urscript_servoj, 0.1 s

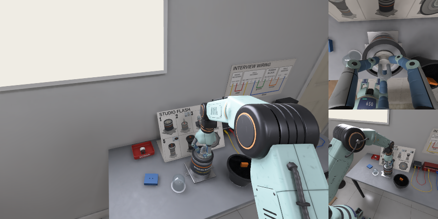R joints 3 37 79 0 56 106, 576 -36 152, 1 -1 -100, -33 -94 0, 25, tips 0 -18 146, 19 11 146, -18 11 146. Torso joints 276. Base. Camera 61 203 748, 84 -7 -54, -8 -100 0
servoj([0.0595, 0.6426, 1.3749, 0.0028, 0.9742, 1.8459])
rq_move(211)
set_thumb([0.000, -0.018, 0.146])
set_index([0.019, 0.011, 0.146])
set_middle([-0.018, 0.011, 0.146])
set_torso([0.276])
set_base([0.000, 0.000, 0.0000])

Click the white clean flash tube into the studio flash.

servoj([0.0599, 0.6399, 1.3742, 0.0043, 0.9793, 1.8446])
rq_move(237)
set_thumb([0.000, 0.002, 0.136])
set_index([-0.007, -0.005, 0.130])
set_middle([0.007, -0.004, 0.131])
set_base([0.000, 0.000, 0.0001])
